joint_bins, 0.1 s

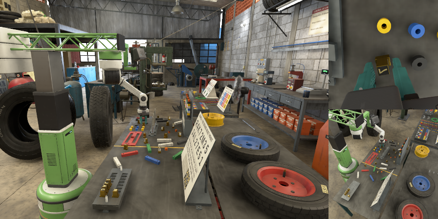R joints -113 90 128 97 -85 -52 85, 469 395 35, 0 0 -100, -94 -34 0, 32. Torso joints 502. Base. Camera 742 -1265 588, -5 97 -25, 100 5 1

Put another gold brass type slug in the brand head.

128 128 128 128 128 128 128 1 128 128 128 128
